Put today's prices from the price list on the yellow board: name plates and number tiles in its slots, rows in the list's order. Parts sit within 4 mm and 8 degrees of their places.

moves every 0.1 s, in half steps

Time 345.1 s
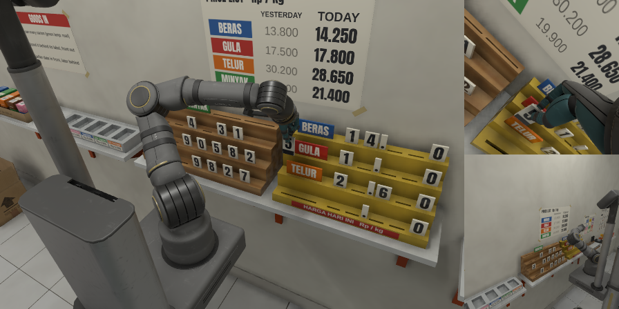C535 R530631447503600506557494582000t513530604i514545606m506536560e441590440

R609500431e618454476
R607502429e616464468
R607504427e617474462
R605508427e615488460
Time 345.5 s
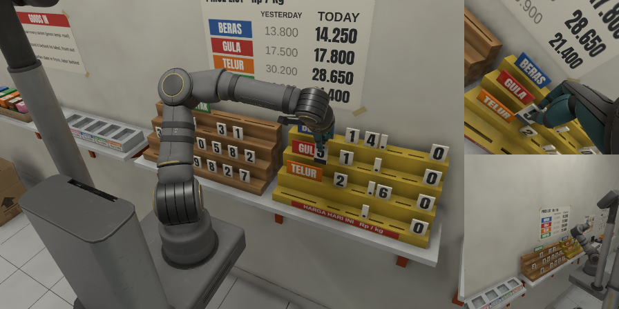C535 R550632433503600506557493582000t513530604i514545606m506536560e463582434

R605508427e615502460
R603512425e615516460
R603514425e613528457
R603516425e611540451
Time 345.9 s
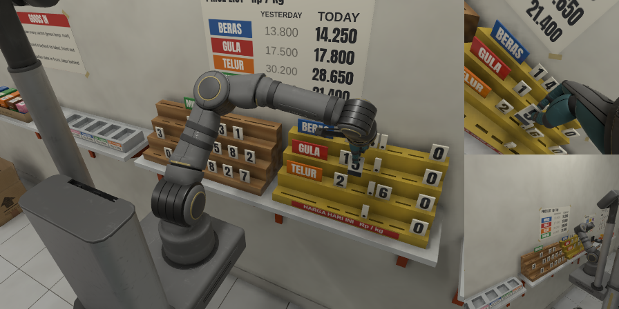C535 R569633419504600506557493582000t513530604i514545606m506536560e485584426

R605518427e610550443
R604520439e600558439
R599526457e588562438
R583532482
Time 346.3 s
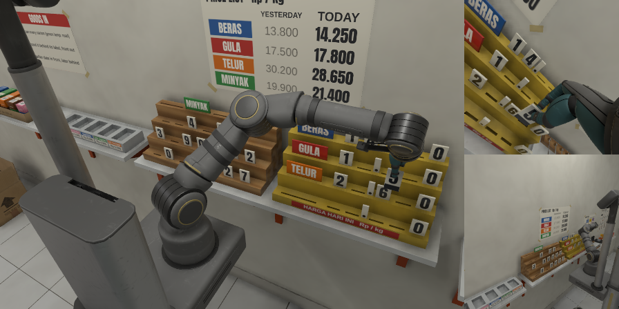C535 R589636407504600505557494582000t513530604i514545606m506536560e504594415

R561542510
R537544522502502498500
R519540521
R505528510
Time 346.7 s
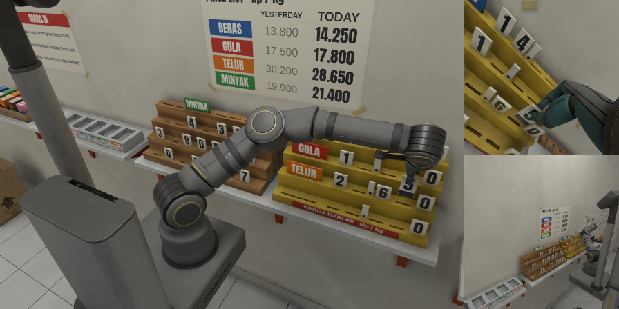C535 R597642409504600506557493582000t513530604i514545606m506536560e510601411

R502520504500500500500
R500512504
hold
hold
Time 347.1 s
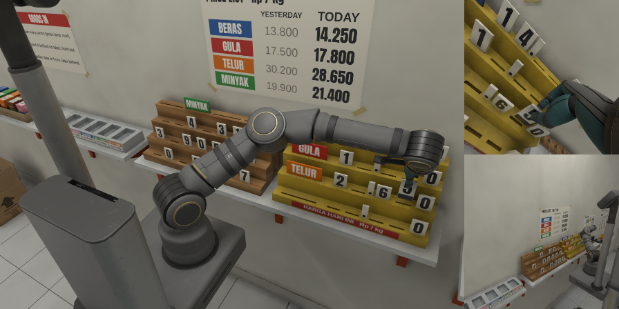C535 R597646410504600506557493582000t513530604i514545606m506536560e510602412

hold
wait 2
R502510502500498500500
R504522502
R504528502500498500500
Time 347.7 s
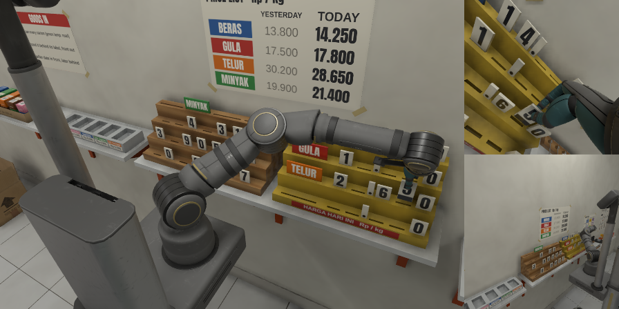C535 R597647410504600506557493582000t513530604i514545606m506536560e511602412

R502528502
R500526500
R498524500
R498522500
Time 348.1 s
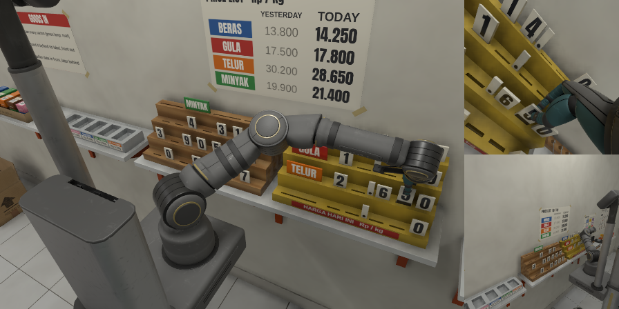C535 R598653410504600506556493582000t513530604i514545606m506536560e511604412

R500518502
R500510502
hold
hold
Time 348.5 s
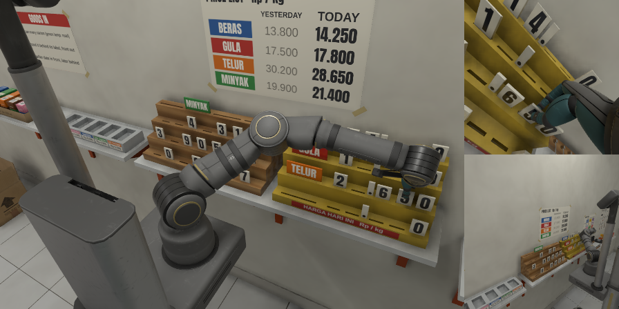C535 R598655410504600506556492582000t513530604i514545606m506536560e511604413

Rt501502500i500498500
R500498500t500501500i500499500
Rt500499500i500501500
Rt500498500
Rt500498500i500502500
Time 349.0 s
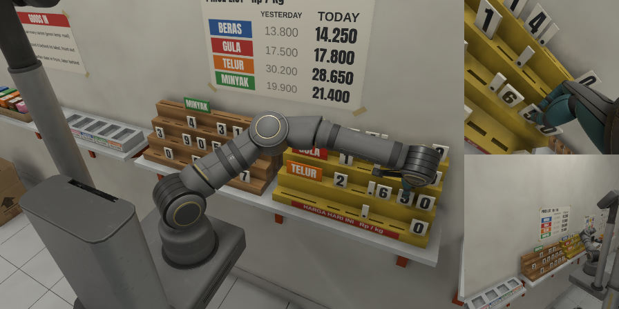C535 R598655410504600506556493582000t513529605i514545606m506536560e511604413

Rt500498500i499504500
R500498500t500496499i499511500
R498496498t500496500i498514500m500500501
R498484498t500498500i499507499m500500502
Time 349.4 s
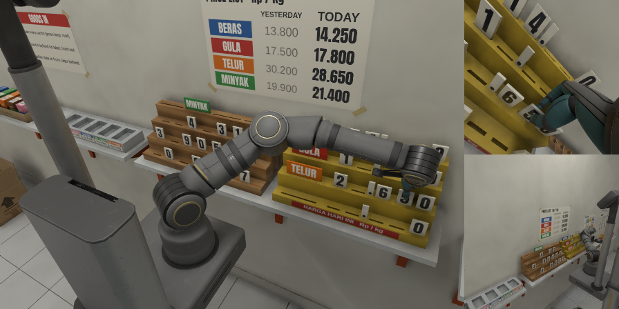C535 R598655410504600506556493582006t513525604i513551606m506536560e511604413

R498472498t500501500e498496500
R496460494t500502500i500499500e496492498
R489454489i500499500
R469454486
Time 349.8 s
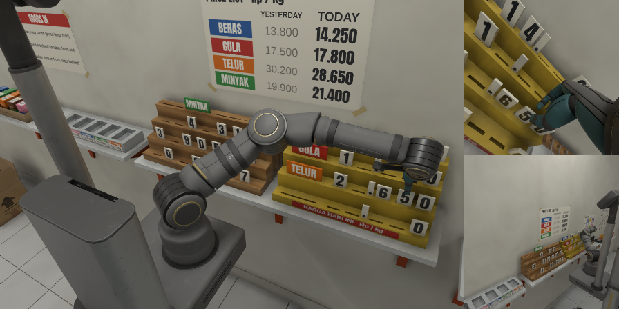C535 R597649408504600506556492582006t513526604i513553606m506536562e510602412

R447458486
R421464511
R405472536e422440559
R398476561e405442566
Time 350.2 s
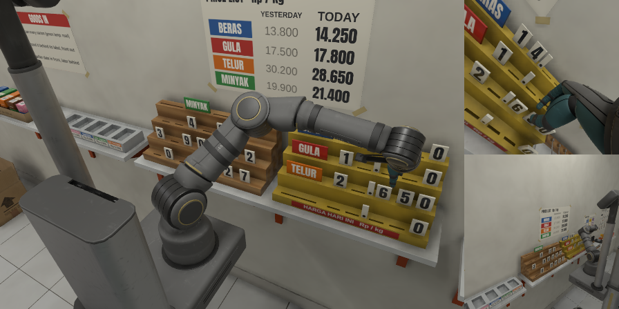C535 R584642409505600506556492582006t513526604i513553606m506536562e500592419

R397478573e396448559
R399478577e389454547
R400478580e385462538
R400478580e384470532
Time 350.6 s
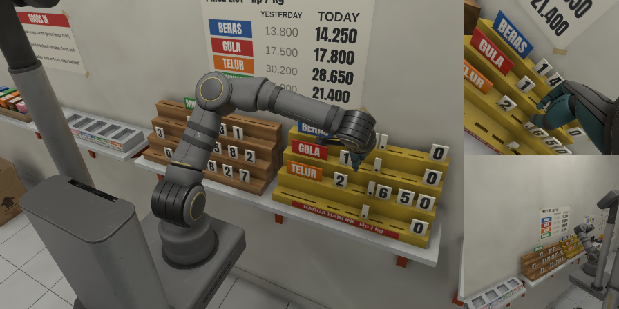C535 R565638423505600506556492582006t513526604i513553606m506536562e480583429

R400478582e384482530
R400480582e384496530
R402478582e384510532
R402478580e386524530
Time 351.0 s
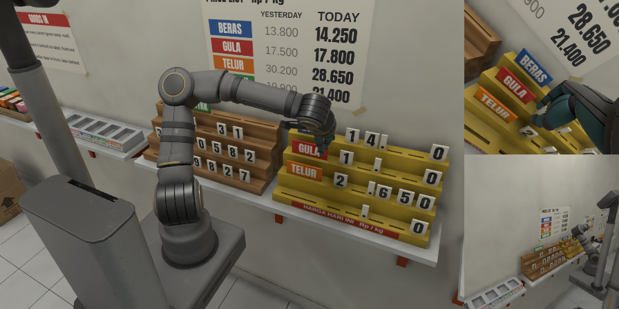C535 R547634438505600506556492582006t513526604i513553606m506536562e458582434

R402478580
R402478582
R402478582498500502500
R402478580
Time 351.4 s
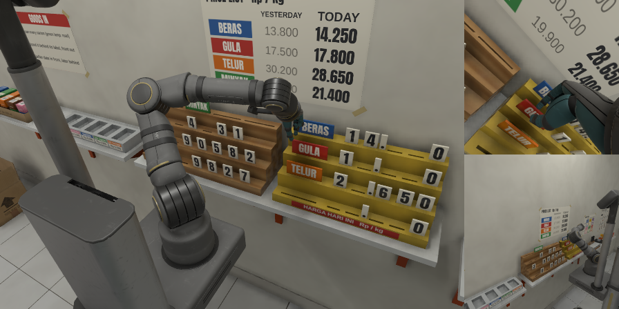C535 R528630452505600506557493582006t513526604i513553606m506536562e437589438

R402478580e406556498
R402478580e414556492
R404478580e423554487
R404478580e431550479
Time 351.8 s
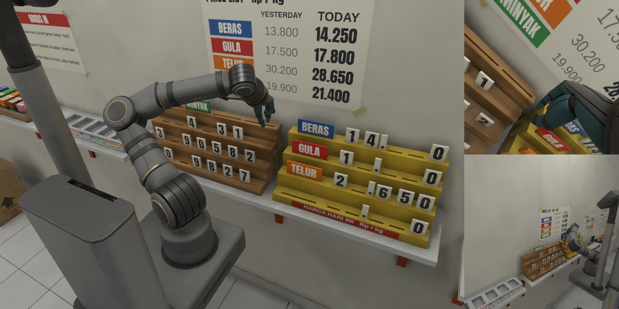C535 R510626467504600505557493582006t513526604i513553606m506536562e420599436

R405478578e441548478
R403480578e449544477
R405480578e457540479
R405478578e467532482
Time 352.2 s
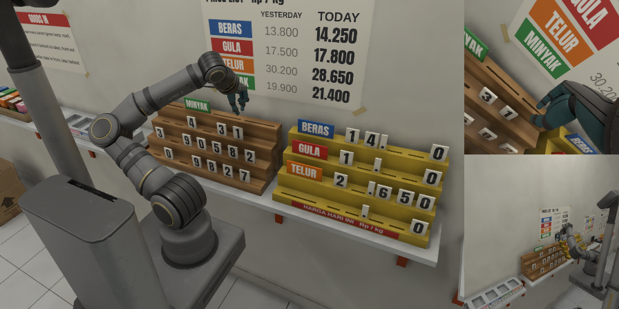C535 R494622480504600505557493582006t513526604i513553606m506536562e410608432

R405478578e475530486
R405478578
R404480580
R406480580
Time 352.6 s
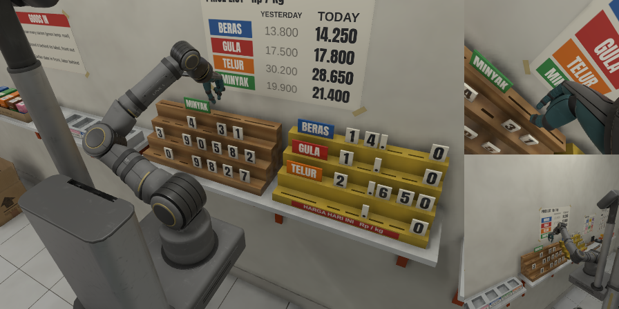C535 R473618496504600505557494582006t513526604i513553606m506536562e406613430

R406486580e500512506
R417496579e503514510
R431510576e507514515
R462524566e513512521
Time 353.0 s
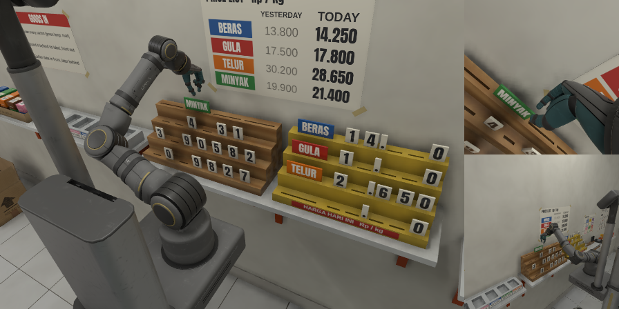C535 R458616509504600505557494582006t513526604i513553606m506536562e406615431

R488534553
R506534534
R509528519
R506518506
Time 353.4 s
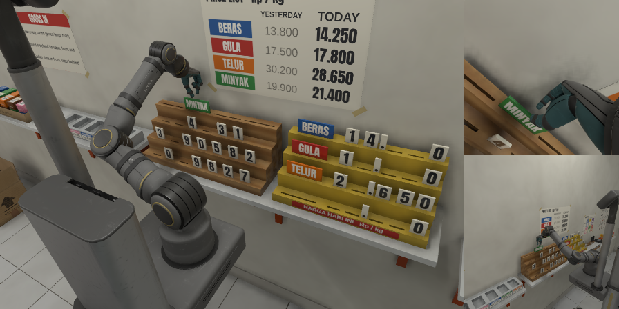C535 R455623519504600505557494582006t513526604i513553606m506536562e408618434

R504512500
R502508498500500502500
hold
R502500500
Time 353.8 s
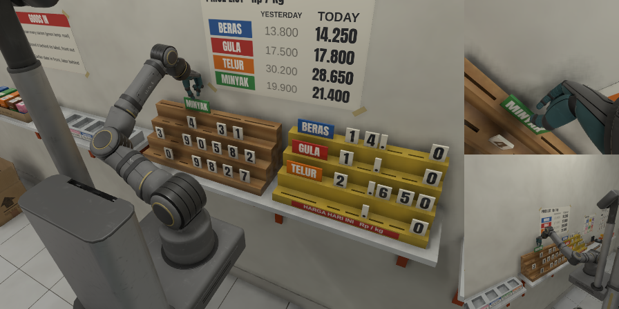C535 R455625519503600505557494582006t513526604i513553606m506536562e407618434

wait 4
R504498498
hold
hold
hold
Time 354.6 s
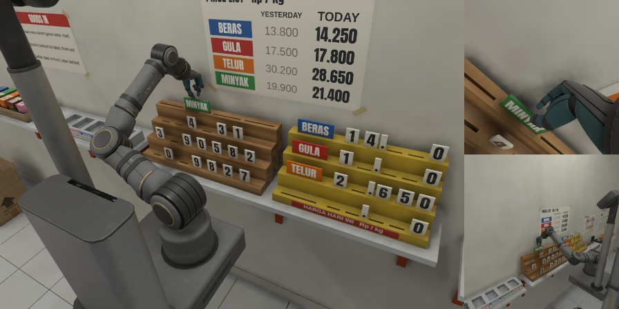C535 R455624519503600505557494582006t513526604i513553606m506536562e407618434

R502516500t500502500i500497500
R502530500t500504500i501494500
R502532500t500504500
R502522500t500504500i501494500
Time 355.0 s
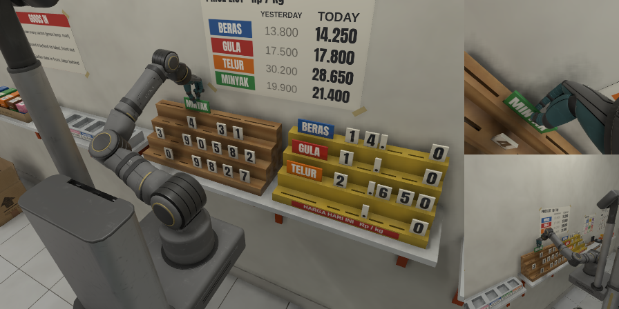C535 R455629519503600505557494582000t513530604i514548606m506536562e406620433

R504512498t500504500i501494500
R502506498t500504500i501494499
Rt500501500i500497499
Rt500501499m500500499
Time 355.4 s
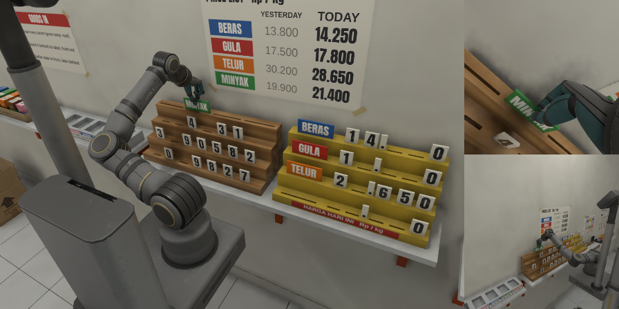C535 R455630519503600505557494582000t513531605i514545606m506536562e406621433

hold
Rt500502499m500500498
hold
R502496500
R502486500e504502504
R502474500
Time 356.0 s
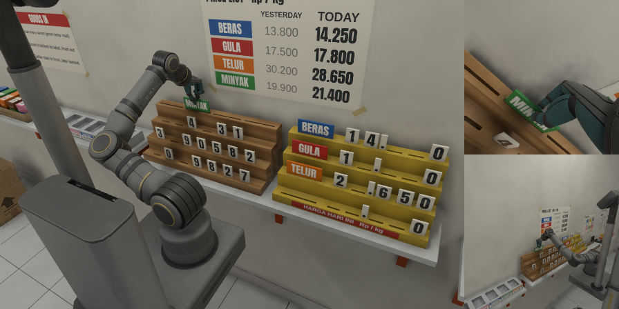C535 R455629519503600505557494582000t513530604i514545606m506536560e406621433

R502462498
R500454494
R498446476
R499440458
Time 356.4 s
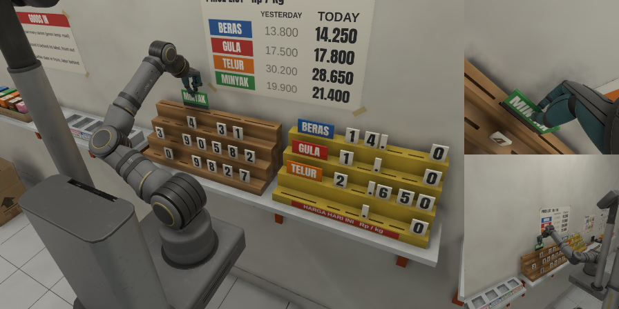C535 R454620516503600505557494582000t513530604i514545606m506536560e407617434

R522434445e499470486
R548434441e507468492
R572452437e510472499
R583476433
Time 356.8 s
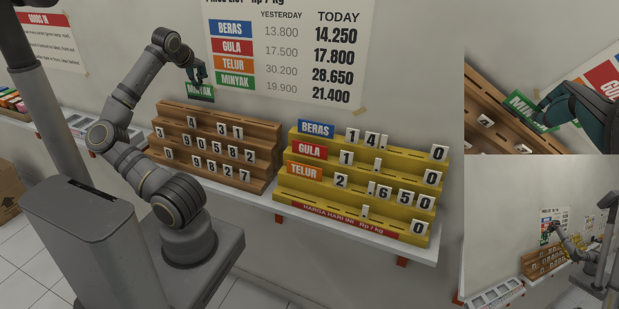C535 R461610507503600505557494582000t513530604i514545606m506536560e408611432

R589504428
R593520424
R595530422e504492500
R594534420e510492507
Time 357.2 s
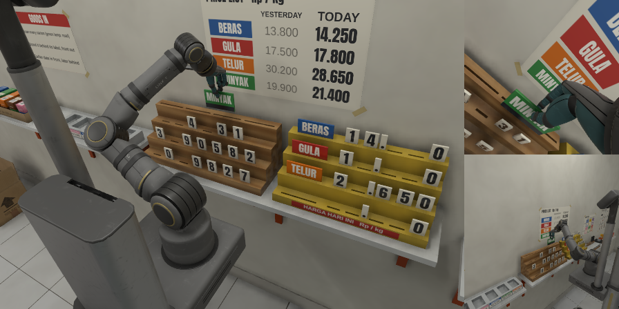C535 R480614491503600506556494582000t513530604i514545606m506536560e408608431

R592536418e513490509
R590536418500502498500
R588538416
R586540414
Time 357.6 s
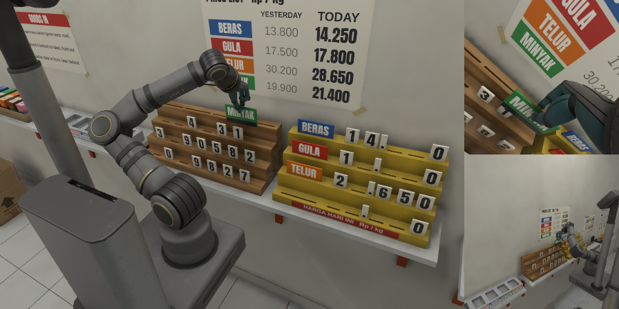C535 R497621476504600506557493582000t513530604i514545606m506536560e411605432

R584542411e535468514
R580544411e543466517
R576546411e549462515
R572548409e555458512
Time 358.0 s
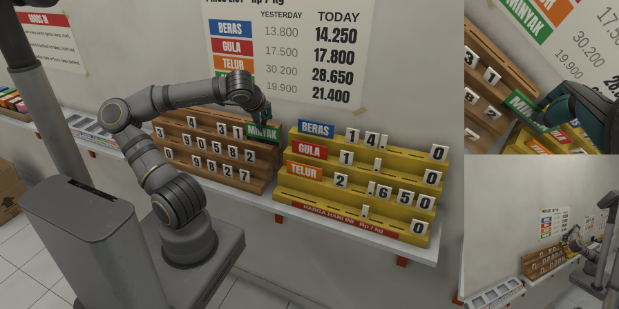C535 R511629459503600506557493582000t513530604i514545606m506536560e419598435

R568552406e562456508
R564554406e570454505
R560560408e578452499
R558566414e585450494
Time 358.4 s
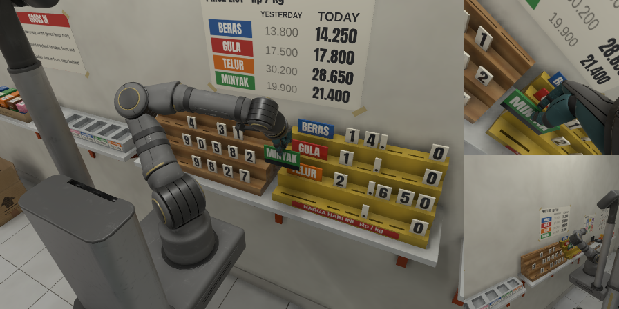C535 R523640442503600506557493582000t513530604i514545606m506536560e432589436

R553568429e585454488
R547566451e579462485
R539560483e563476488
R532552508
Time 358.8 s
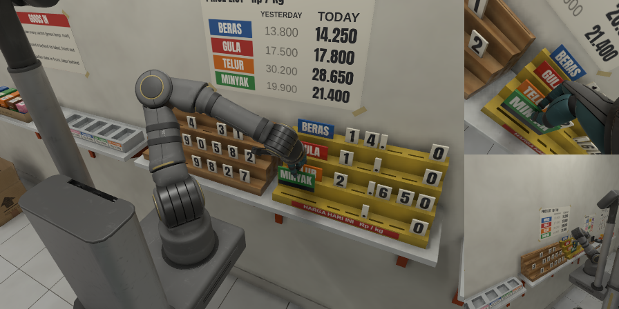C535 R531652434503600506557493582000t513530604i514545606m506536560e447581433

R519540517
R509530511
R504522504
R502514500
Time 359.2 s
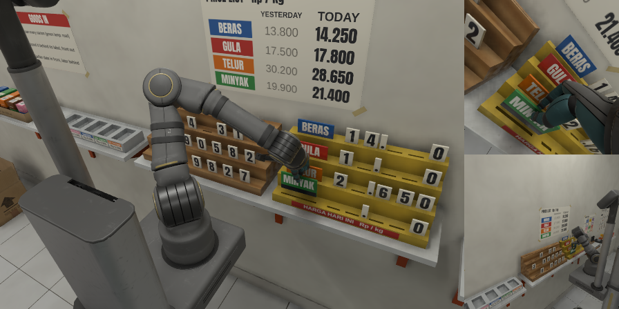C535 R533658436504600506557493582000t513530604i514545606m506536560e451581433

hold
R500502500
hold
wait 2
R502500500502500500500
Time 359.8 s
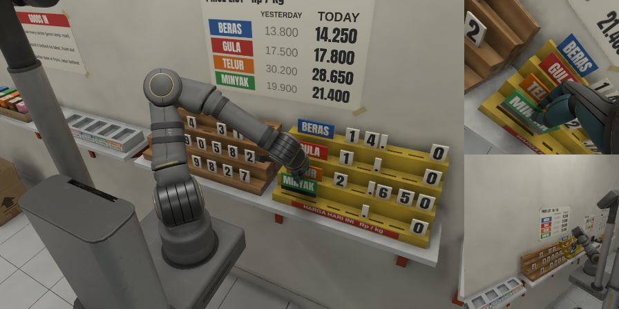C535 R533659436504600506557493582000t513530604i514545606m506536560e452581433

hold
R502510500
R504520500502500502500
R504526500
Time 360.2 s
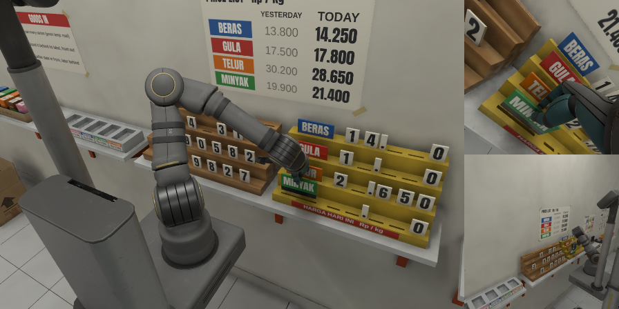C535 R533660436504600506557493582000t513530604i514545606m506536560e453580432

R502526500
R500522500
R500516500
R502508500
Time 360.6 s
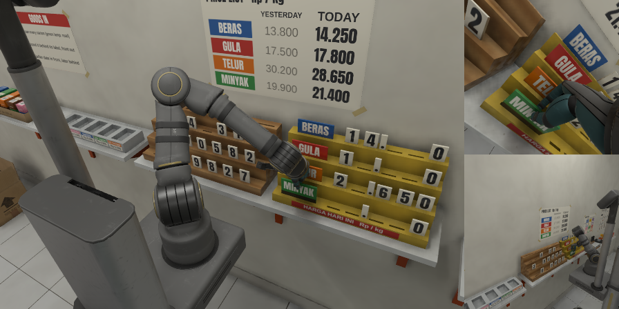C535 R533665436503600507557492582000t513530604i514545606m506536560e456580432

hold
hold
R500500500
hold
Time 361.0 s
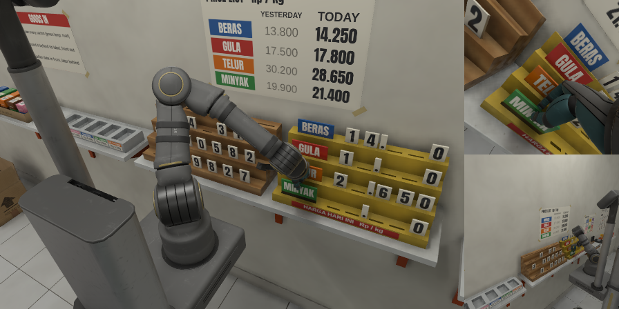C535 R533665436503600507557492582000t513530604i514545606m506536560e457580432

hold
hold
hold
R500500502
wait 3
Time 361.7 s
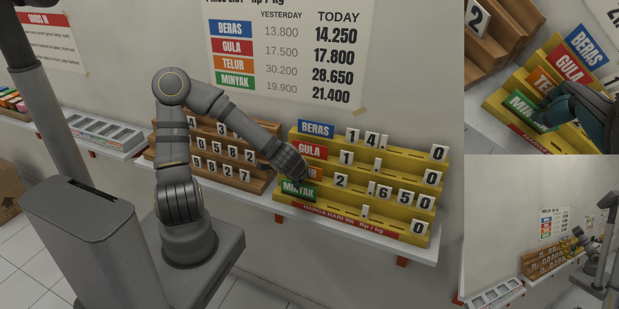C535 R533665436503600507557492582000t513530604i514545606m506536560e456580432

R502508500
R502514500
R502514500
R500510500
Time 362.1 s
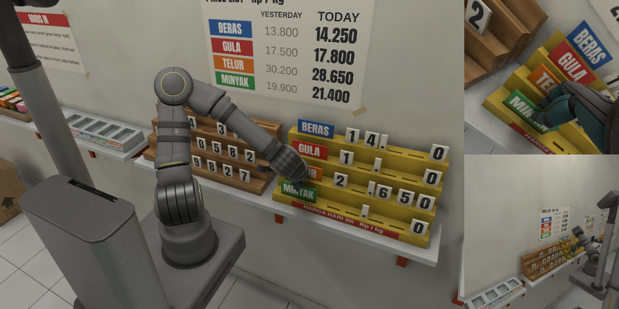C535 R533667436503600507557492582000t513530604i514545606m506536560e458580433

hold
hold
R502500500
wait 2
Ri500499500
R500498500t500501500
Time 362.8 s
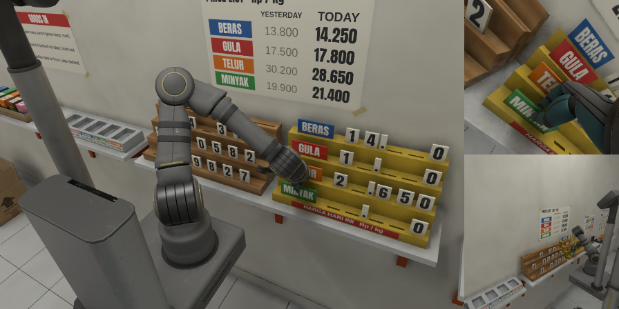C535 R533668436503600507557492582000t513530604i514545606m506536560e458580433

Rt500499500i500501500
Rt500498500
Rt500498500i500502500
Rt500497500i500503500
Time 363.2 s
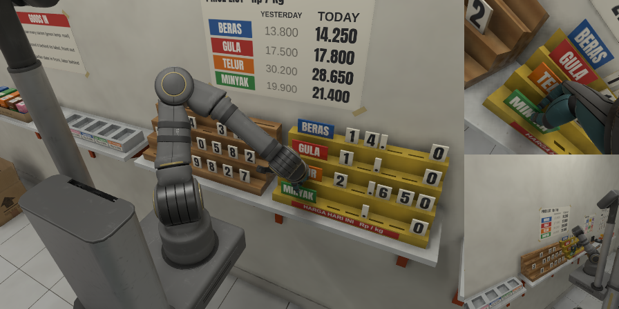C535 R533668436503600507557492582001t512528604i514547606m506536560e458580433

R502498498t500496500i499507500m500500501
R500496498t500498500
R500484498i499504500m500500502
R498472498
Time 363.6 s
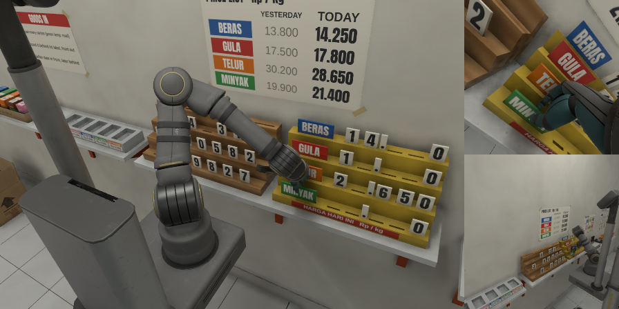C535 R533666436503600507557492582006t512526604i513553606m506536562e457580432

R496460494
R493454489
R485444491
R478436499
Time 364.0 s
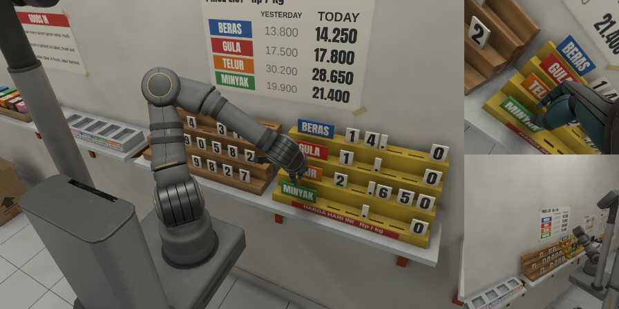C535 R531657434503600507557492582006t512526604i513553606m506536562e451579431

R474426526
R474418554e426534521
R471414578e424542521
R464416588
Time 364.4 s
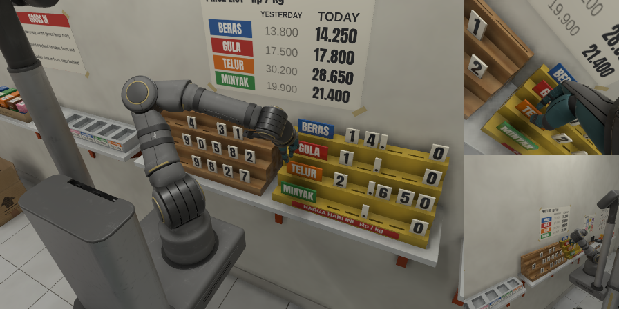C535 R525641444503600507557493582006t512526604i513553606m506536562e438585434

R456422593
R450428595500500500500
R446432595
R444434594
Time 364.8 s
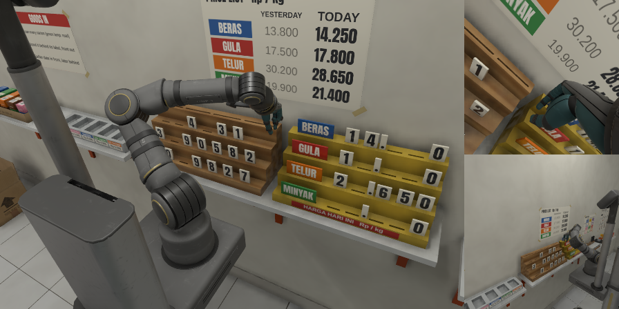C535 R515628462504600506557493582006t512526604i513553606m506536562e425592435

R444434592500498500500
R444436588
R447448577e482520501
R448464563500500502500e480522501
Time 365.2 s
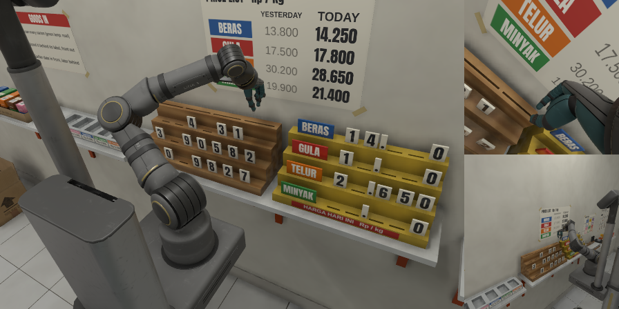C535 R505617477504600506557493582006t512526604i513553606m506536562e419597434

R443500540e466532494
R434536522
R433564508500498500500
R440576504
